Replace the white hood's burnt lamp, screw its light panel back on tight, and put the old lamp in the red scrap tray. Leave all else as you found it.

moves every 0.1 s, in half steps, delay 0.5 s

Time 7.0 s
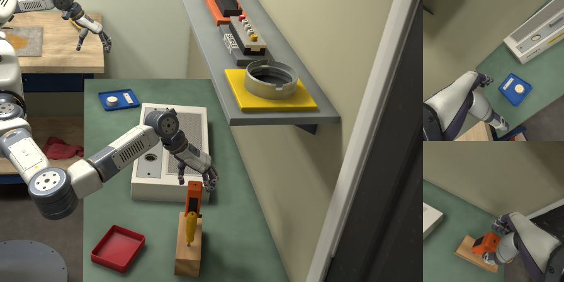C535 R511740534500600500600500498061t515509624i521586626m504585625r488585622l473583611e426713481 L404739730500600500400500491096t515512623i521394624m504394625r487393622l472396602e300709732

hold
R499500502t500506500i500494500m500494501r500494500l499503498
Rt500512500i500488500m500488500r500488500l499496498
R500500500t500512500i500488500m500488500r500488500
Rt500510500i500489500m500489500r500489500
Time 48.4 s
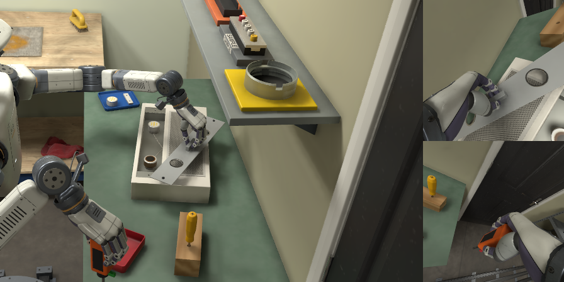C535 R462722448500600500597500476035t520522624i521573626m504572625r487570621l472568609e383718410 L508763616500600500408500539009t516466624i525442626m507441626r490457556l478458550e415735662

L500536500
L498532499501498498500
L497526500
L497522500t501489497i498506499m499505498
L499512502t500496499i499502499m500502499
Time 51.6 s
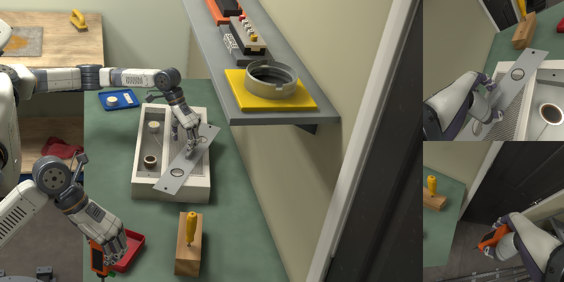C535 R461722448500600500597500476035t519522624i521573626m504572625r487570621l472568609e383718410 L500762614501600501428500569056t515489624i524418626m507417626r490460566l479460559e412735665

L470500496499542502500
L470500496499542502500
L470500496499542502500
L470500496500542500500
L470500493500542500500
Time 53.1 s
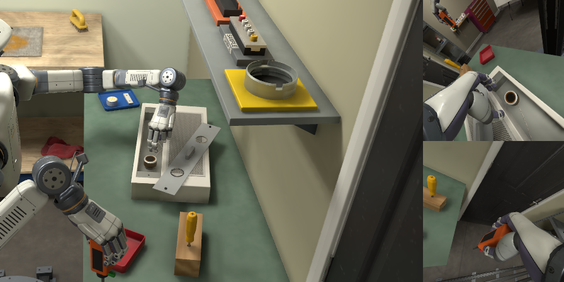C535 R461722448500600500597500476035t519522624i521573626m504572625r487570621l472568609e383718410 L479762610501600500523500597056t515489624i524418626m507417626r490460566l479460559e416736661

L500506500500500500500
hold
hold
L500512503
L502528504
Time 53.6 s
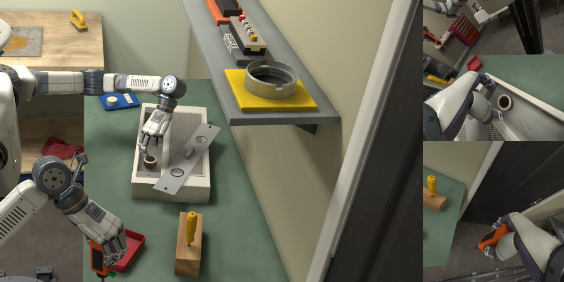C535 R461722448500600500597500476035t519522624i521573626m504572625r487570621l472568609e383718410 L474768609500600500547500588056t515489624i524418626m507417626r490460566l479460559e416737660

L503542505
L503546503
L502544501
L499536502
L499524502
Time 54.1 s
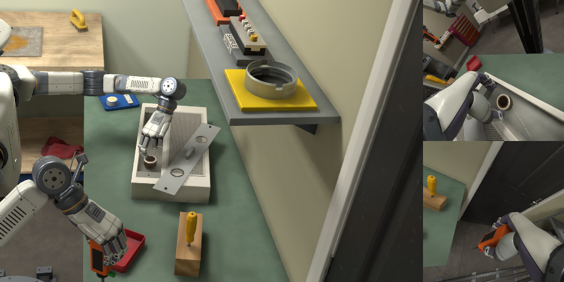C535 R461722448500600500597500476035t519522624i521573626m504572625r487570621l472568609e383718410 L474769609500600500547500588056t515489624i524418626m507417626r490460566l479460559e416738660

hold
hold
Lt500493500i500506500m500506500
Li500511500m500511500
Lt500494500i500507500m500505500
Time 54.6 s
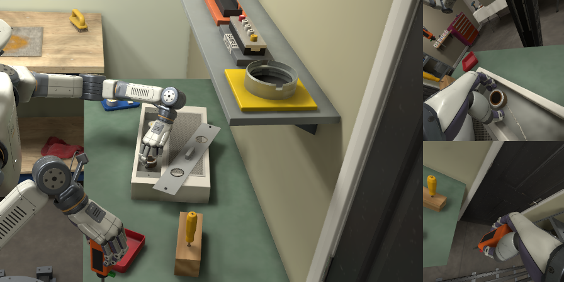C535 R461722448500600500597500476035t519522624i521573626m504572625r487570621l472568609e383718410 L474779610500600500547500588056t515489624i524418626m507417626r490460566l479460559e415742659

Lt500496500i500501500
Lt500496500
Lt500496500
Lt500493499i499506499m499505499
Lt502479494i498514497m499513496r500500498l500500498
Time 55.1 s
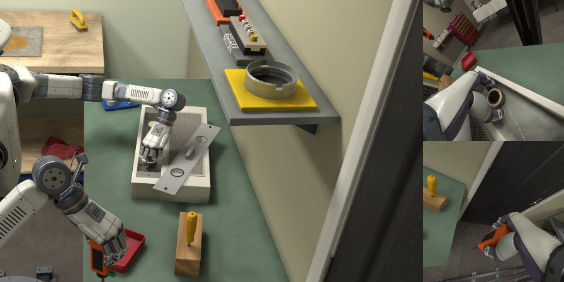C535 R461722448500600500597500476035t519522624i521573626m504572625r487570621l472568609e383718410 L474781610500600500547500588046t515484625i524423626m507423626r490460566l479460559e415743659

Lt503466488i498521495m499520493r500500497
Lr500500497l501500497
Lt503468489m500518494r500500497
Lt503471491i498519496m500517495r500500497l501500498
Lt502474492i498517496m500515495r500500497l500500498
Lt501478494i498515498m500513497r500500497l500500498
L499494502t501482496i498512498m500511498r500500497l500500498
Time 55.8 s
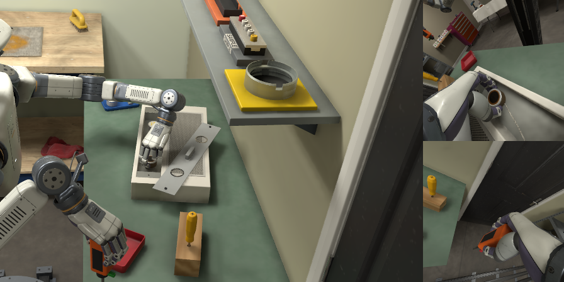C535 R461722448500600500597500476035t519522624i521573626m504572625r487570621l472568609e383718410 L474781610500600500547500588039t515478624i524425625m506424625r490460565l479460558e415743659

L499488502t501484496i498511498m500510498l500499498
L500482500t501486497i499510498m500509498r500499498l500499498
L500476500t500488498i499509499m500508498
L500470500t500489498l500499499
L499470502i499508499m500507498r499499499l500499499
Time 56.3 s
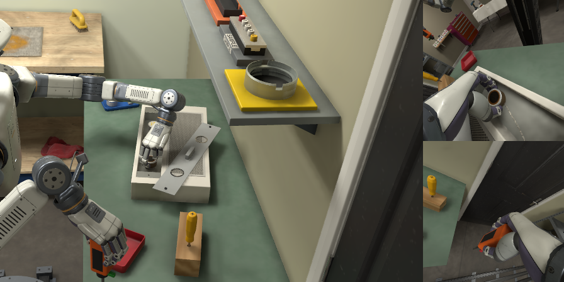C535 R461722448500600500597500476035t519522624i521573626m504572625r487570621l472568609e383718410 L474781610500600500547500588038t515478624i524425626m506425625r491460559l479460554e415743659

L499484502i499506498m500506498
Lt501489498i499506499r499498499
hold
Lt501484497i499508499m500507498
Lt502481496i499509498m500508498
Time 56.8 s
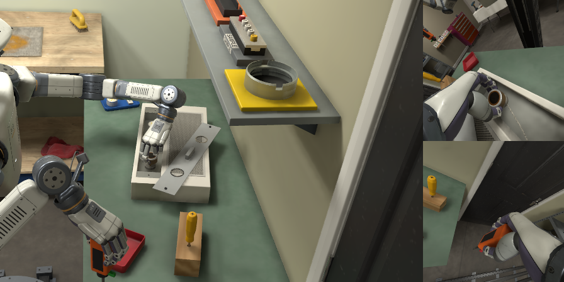C535 R461722449500600500597500476035t519522624i521573626m504572625r487570621l472568609e383718410 L474776610501600500547500588039t514480625i524426626m506425626r491460557l479459552e415741659

L500496500
Rm501490497 L500484500t502482496
L500468497
L496446483500498500500
L494434464500494500500e513474497
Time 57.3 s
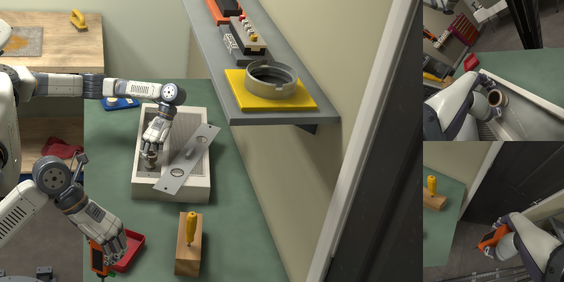C535 R461722448500600500597500476035t519522624i521573626m504572625r487570621l472568609e383718410 L474775610500600500547500588039t514480625i524426626m506426625r490458556l478458551e416741659

L489450431500488500500e515482492
L486478408500482500500
L483496392500480500500
L482500387500480500500
L482500387500480500500
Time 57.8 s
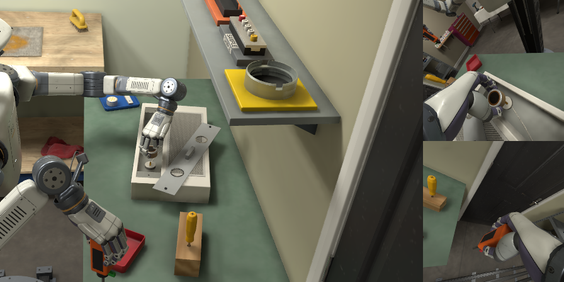C535 R461722449500600500597500476035t519522624i521573626m504572625r488570622l472568609e383718410 L474768608500600500546500589039t515480624i524426625m506426625r490458556l478458551e416739659

L482500387499480502500
L484500388498480499500
L484500388498480499500e524502458
L483498389498480499500
L481498388498478499500
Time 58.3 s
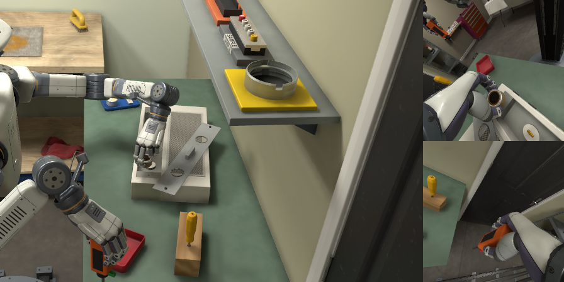C535 R461722449500600500597500476035t519522624i521573626m504572625r488570622l472568609e383718410 L470763585500600501533499595039t515480624i524426625m506426625r490458556l478458551e420738654

L481500385498478499500
L482500387500480500500
L484500388500480500500
L484500388498480499500
L484502388498480499500
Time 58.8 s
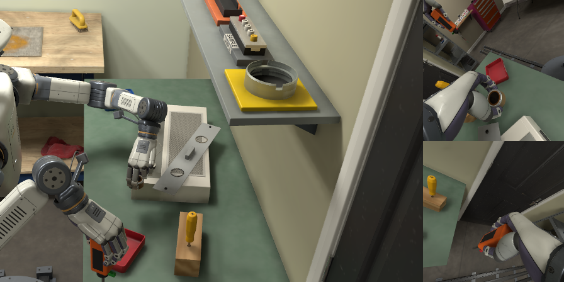C535 R461722449500600500597500476035t519522624i521573626m504572625r488570622l472568609e383718410 L467763557500600500516500599039t515480624i524426625m506426625r490458556l478458551e427740644

L483510395498480499500
L487540422500486500500
L491566454498492499500
L498568483498496499500
L498552496e492522504
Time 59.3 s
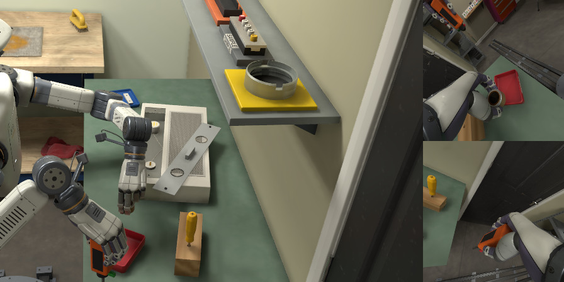C535 R461722448500600500597500476035t519522624i521573626m504572625r488570622l472568609e383718410 L463763530500600500499500600039t515480624i524426625m506426625r490458556l478458551e434740627

L502526501
L499510502
L500500500
hold
hold
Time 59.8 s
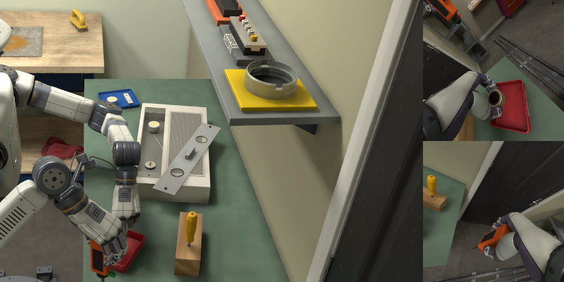C535 R461722448500600500597500476035t519522624i521573626m504572625r488570622l472568609e383718410 L461773515501600500490500600039t515480624i524426625m506426625r490458556l478458551e434744615

L490506502499500502500
L482516506500500503500
L482534506
L492546504
L497552500
L500544500
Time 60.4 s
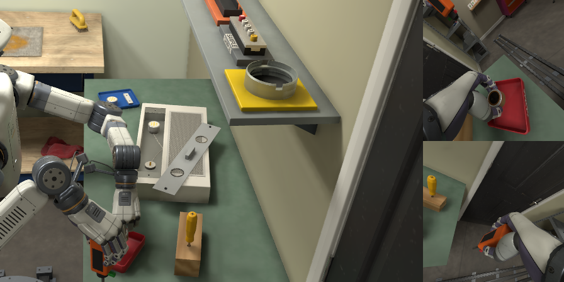C535 R461722448500600500597500476035t519522624i521573626m504572625r488570622l472568609e383718410 L461777516501600500490500599039t515480624i524426625m506426625r490458556l478458551e434745615

L499534502
L500524503t502486497i499507499m500506498
Lt500495500i500502500m500502500
L500504500t500501500i500499500m500499500
Lt500503500i500497500m500497500
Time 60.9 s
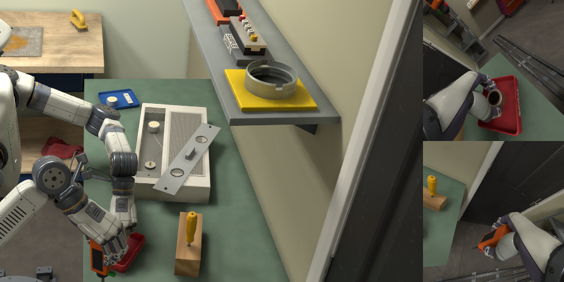C535 R461722448500600500597500476035t519522624i521573626m504572625r488570622l472568609e383718410 L458785516500600500490500599039t515480624i524426625m506426625r490458556l478458551e432750617

Lt500505500i500495500m500495500
Lt500509500i500492500m500492500r500500503l501502502
Lt500506500i500495500m500495500r500501504l501502506
Lr500500505l500501504
Li499500500r500500504l500501503
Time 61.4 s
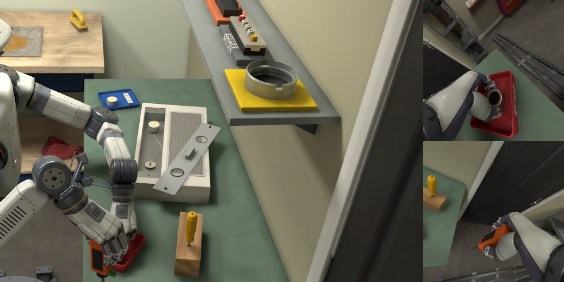C535 R461722448500600500597500476035t519522624i521573626m504572625r488570622l472568609e383718410 L458790516500600500490500599041t515481625i524425626m506425626r490458556l478458551e431753617

Lr500500503l500500502
hold
Lr500500502l500500502
hold
Ll501500502
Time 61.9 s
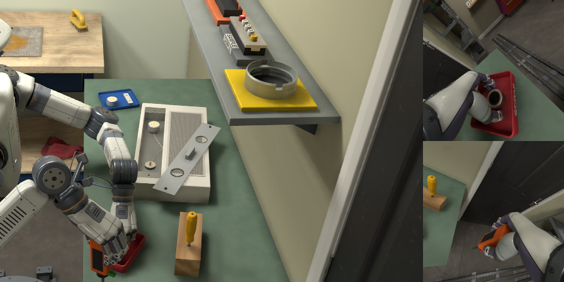C535 R461722448500600500597500476035t519522624i521573626m504572625r488570622l472568609e383718410 L458790516500600500490500599056t515489625i524418626m506417626r490458560l479460555e431753617

L500490500r500501501
L500474500
L500446500r500501501
L499420502r500501501
L496398507
L495390522500496500500
L490404549500492500500
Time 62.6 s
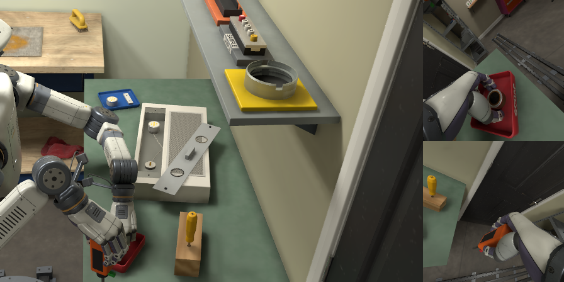C535 R461722448500600500597500476035t519522624i521573626m504572625r488570622l472568609e383718410 L458790516500600500490500599057t515489625i523418626m506417626r490459565l479461559e431752617

L486436582500484500500e493470577
L482468607500480500500
L481490620500478500500
L480500621500478503500
L480502621500476503500
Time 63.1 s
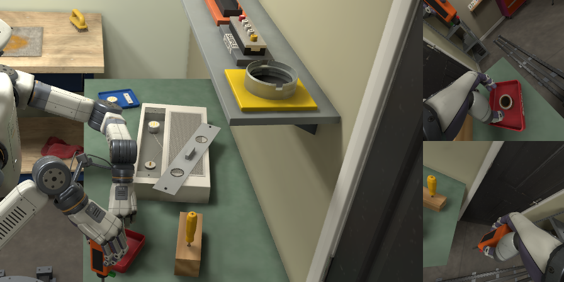C535 R461722448500600500597500476035t519522624i521573626m504572625r488570622l472568609e383718410 L458771518500600500489500599057t515489625i523418626m506417626r490460566l479461560e434743618

R501498508500498500500 L478500620502476501500
R501496524498496499500 L478500620500476500500
R502494551498490499500 L480500621500478500500
R505492579500484500500 L480502621502478501500
R508492600500480500500 L481500620502478501500
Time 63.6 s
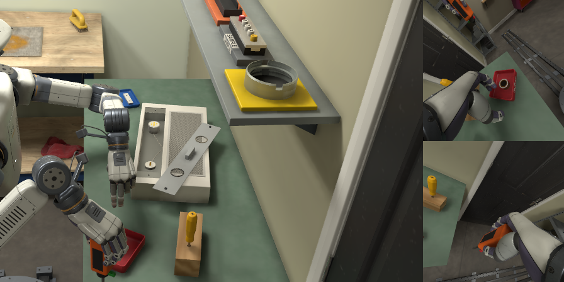C535 R461722449500600500597500476035t519522624i521573626m504572625r488570622l472568609e383718410 L454762542500600499473501596057t515489625i523418626m506417626r490460566l479461560e428741641

R509492611500478500500 L481500620502478501500
R508492616500478500500t500534488m500490497r501494498 L480500621500476500500
R508492619500476500500 L480500621500476500500
R508492619500476500500e585452532 L480500621500476500500e378456562
R508492619500476500500 L480500621502478501500
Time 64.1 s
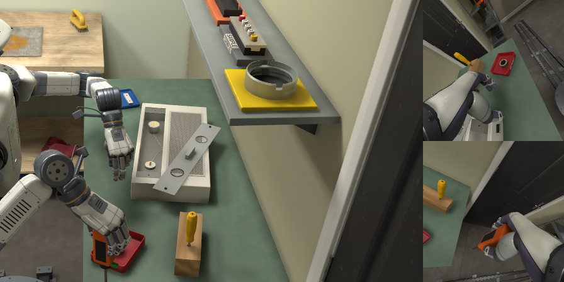C535 R462721457500600500598500482035t519522624i521573626m504572625r488570622l472568609e388716410 L449762571500600499455501589057t515489625i523418626m506417626r490460566l479461560e409741665

R508490616500478500500 L481500620502478501500
R508492616502478501500 L480500618500478500500
R508492616502476501500 L480500621500476500500
R508492616500476500500e578456565 L480502621500476500500
R508492616500476500500e575458573 L478500620500476500500
